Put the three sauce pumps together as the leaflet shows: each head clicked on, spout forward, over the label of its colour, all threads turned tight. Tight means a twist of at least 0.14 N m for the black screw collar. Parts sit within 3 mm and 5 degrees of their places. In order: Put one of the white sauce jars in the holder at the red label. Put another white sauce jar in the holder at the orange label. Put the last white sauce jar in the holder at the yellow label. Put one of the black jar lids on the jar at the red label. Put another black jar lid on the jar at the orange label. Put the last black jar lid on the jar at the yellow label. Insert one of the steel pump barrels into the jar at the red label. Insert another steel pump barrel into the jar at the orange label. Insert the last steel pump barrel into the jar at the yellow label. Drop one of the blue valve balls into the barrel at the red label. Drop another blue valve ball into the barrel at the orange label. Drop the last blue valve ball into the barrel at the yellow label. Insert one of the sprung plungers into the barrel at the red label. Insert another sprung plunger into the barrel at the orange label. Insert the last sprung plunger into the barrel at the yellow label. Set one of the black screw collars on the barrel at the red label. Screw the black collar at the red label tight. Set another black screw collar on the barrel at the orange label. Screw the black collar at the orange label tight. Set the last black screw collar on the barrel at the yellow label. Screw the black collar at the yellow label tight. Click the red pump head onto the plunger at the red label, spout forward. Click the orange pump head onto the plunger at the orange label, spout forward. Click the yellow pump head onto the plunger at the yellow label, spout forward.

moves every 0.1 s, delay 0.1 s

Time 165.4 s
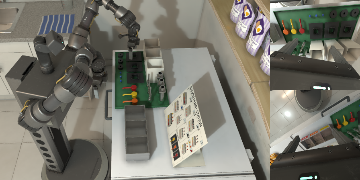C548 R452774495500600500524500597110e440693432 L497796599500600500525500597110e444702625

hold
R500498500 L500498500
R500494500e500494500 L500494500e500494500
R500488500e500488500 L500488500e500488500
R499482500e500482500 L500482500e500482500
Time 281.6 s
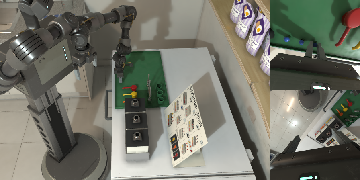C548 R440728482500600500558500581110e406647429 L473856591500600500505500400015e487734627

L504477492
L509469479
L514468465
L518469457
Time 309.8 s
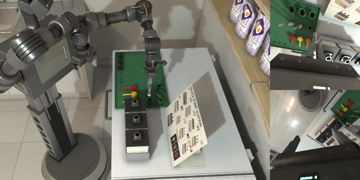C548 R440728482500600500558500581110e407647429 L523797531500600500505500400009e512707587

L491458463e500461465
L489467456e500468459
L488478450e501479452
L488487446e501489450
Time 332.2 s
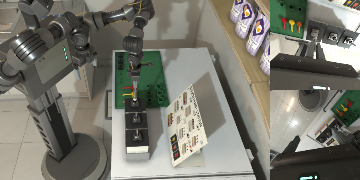C548 R440728483500600500558500581110e407647429 L500778506500600500505500400009e512687561

L500504499
L500509499
L499512500
L499513500
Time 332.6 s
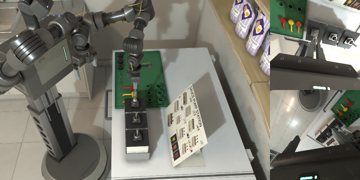C548 R440728482500600500558500581110e407647429 L500781505500600500505500400009e512688560

L500521500
L500530500
L500537500
L500540500e505525493
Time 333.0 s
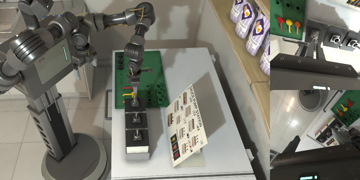C548 R440728482500600500558500581110e407647429 L500791505500600500505500400009e514694558

L500539500e504524493
L500533501
L499522500
L499513500
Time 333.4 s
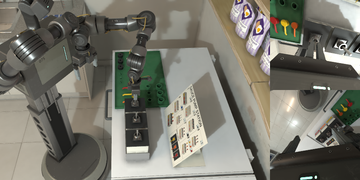C548 R440728482500600500558500581110e406647429 L500806505500600500505500400009e516705555

L499505500
hold
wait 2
L500500500500500500517
hold
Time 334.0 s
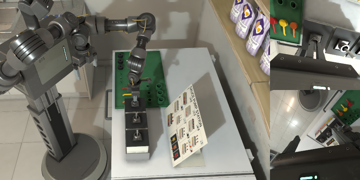C548 R440728482500600500558500581110e407647429 L500808505500600500505500400009e516707555

hold
hold
hold
hold
L500493500
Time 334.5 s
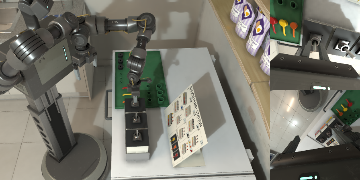C548 R440728482500600500558500581110e407647429 L500808505500600500505500400026e516707555

L500482500
L499471507500499500500
L497466520500498500500
L496474534500496500532
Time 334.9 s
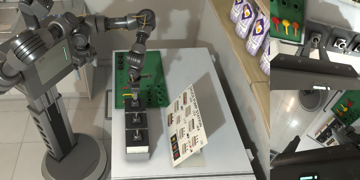C548 R440728482500600500558500581110e407647429 L500800507500600500506500400026e515703557

L495492547500494500500e496494546
L494508553500492500500e495505549
L494517553500491500500
L495522552501492501500
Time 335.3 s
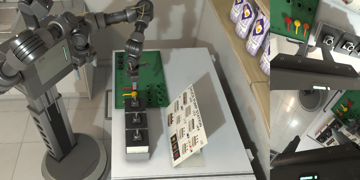C548 R440728483500600500558500581110e407647429 L498797526501600499515499401053e514700575

L495524551501492501500
L494524550500492500500
L493523550500492500500e478525554
L493523551500492500500e473524555
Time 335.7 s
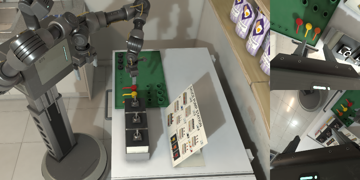C548 R440728482500600500558500581110e406647429 L496807547500600500526500404058e509709597

L493524551500492500500e467522554
L492524551500492499500e463519551
L491523550501492499500
L489523549500492500500
